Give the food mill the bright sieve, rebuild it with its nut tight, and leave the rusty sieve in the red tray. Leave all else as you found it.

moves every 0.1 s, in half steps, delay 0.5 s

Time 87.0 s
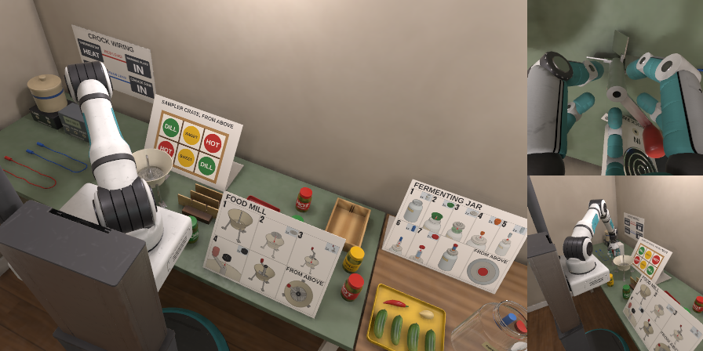C546 R366764517500600499426501568050t500468647i531490646m520528646r481527646l469490646e401633448

Rt500501499i498501499m499498499r501499499l501501499
Rt500505499i494502498m496494498r504495498l506502498
Rt500502501i498500501m499498501r501499501l502500501
Rt500503501i498501501m498498501r501498501l502500501
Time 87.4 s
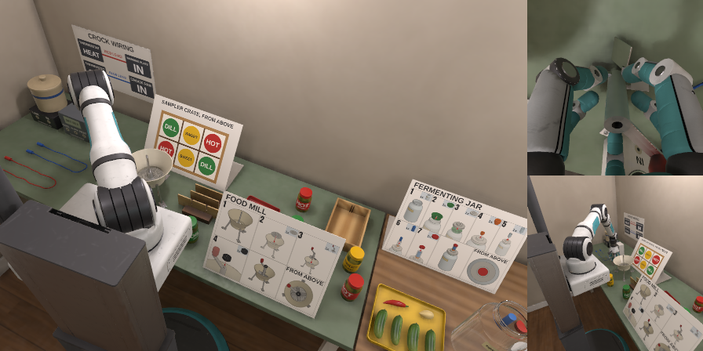C546 R366773517500600499426500568037t500474647i525492647m516522647r484522647l474491647e400640451

Rt500503501i498500501m499498501r501498501l502500501
Rt500505500i496501500m497496500r502496500l504501500
Rt500505500i496501500m497496500r503496500l504502500
Rt500505500i496502500m497496500r503496500l504502500
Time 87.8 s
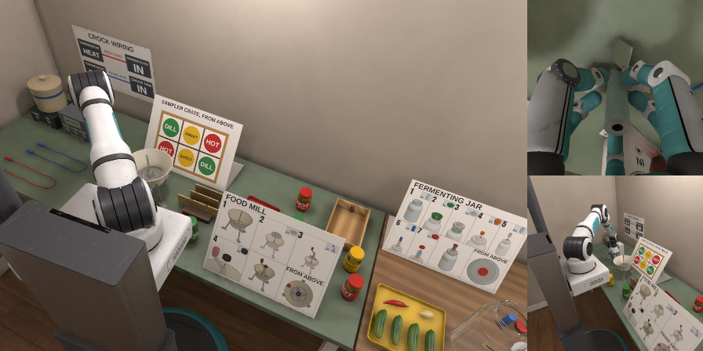C546 R366773517500600500426500568029t500478645i521493645m513518645r487518645l478493645e400640451

Rt500500499i501500500m500500499r503496500l504502500
Rt500500499m500500499r503496500l504501500
Ri501500499r500500499l505501500
Rr500501500l505501500
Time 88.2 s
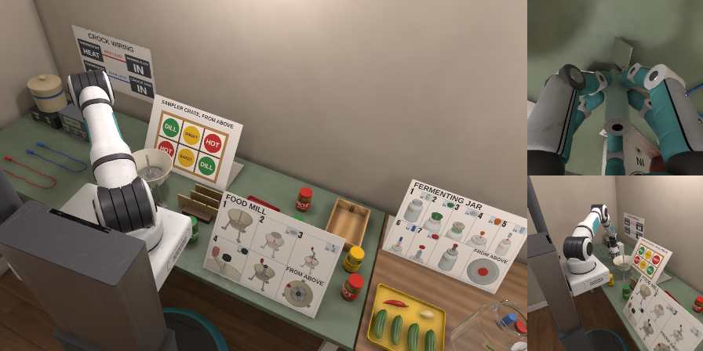C546 R366773517500600500426500568023t500482647i519494647m512516647r488516646l481493646e400640451

Rt500503499i495502498m497496498r503496498l504501498
R500498497t500507497i489504495m493491495r507490495l509503494
Rt500511494i483505491m490486491r511485490l515505489
Rt500508496i488504494m493490494r507490494l511504493
Rt500507496r507491494l510503494
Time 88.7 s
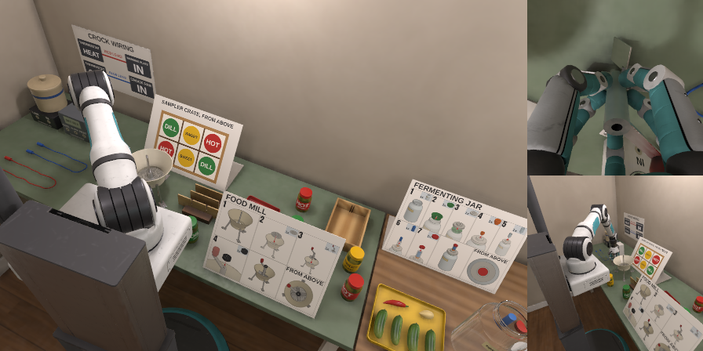C546 R366773517500600500426500568020t500482647i519494647m511516647r491513647l485495647e400640451

hold
Ri488503494
hold
R502494499
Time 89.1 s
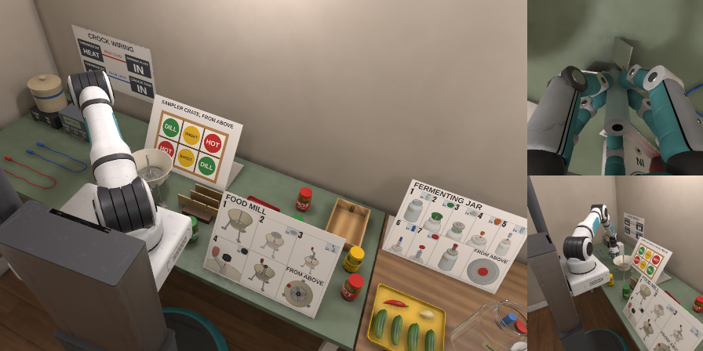C546 R366773517500600500426500568016t500484646i518494646m510515646r491511646l487495646e400640451

R502484499
R502468496
R500438497m494490494l509503495
R500408497
R502386499t500508496i486504493m493488493r508490493l510504494
R502374499t500509495i485504492m492487492r509488491l512504493
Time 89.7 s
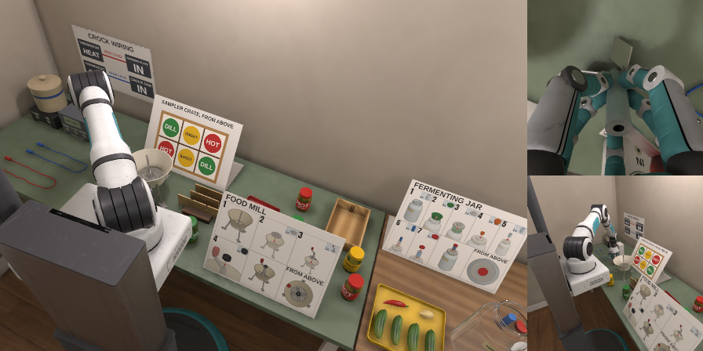C546 R366773517500600499426500568016t500484646i518494646m510515646r491511646l487495646e400640451

R502368499500500500500t500510495i483505491m491486491r510487490l513504492
R505370496
R517374489
R536384481i483505490
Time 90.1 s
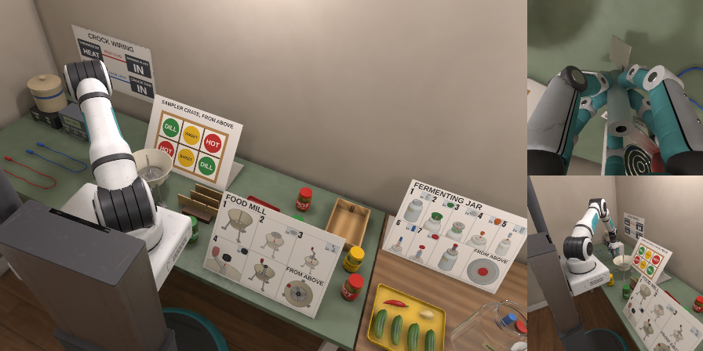C546 R366758517500600500426500568016t500484646i518494646m510515646r492511646l487496646e401631448

R569416468500502500500
R599452457500504500500
R615480449
R617492448500504500500
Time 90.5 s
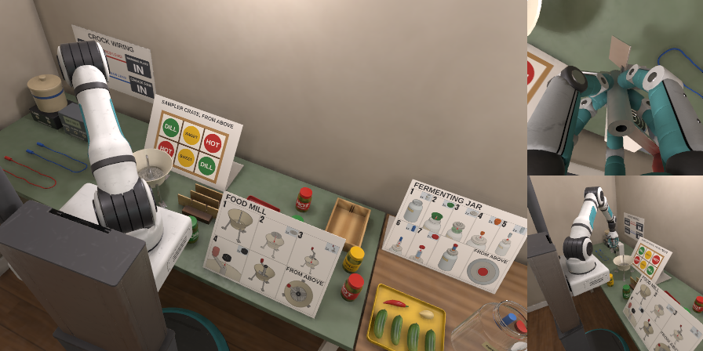C546 R366731517500600500426500568016t500484646i518494646m510514646r492511646l487496646e405615440

R614498447
R608500450499504498500
R587510459
R562520471m492486490l512503493
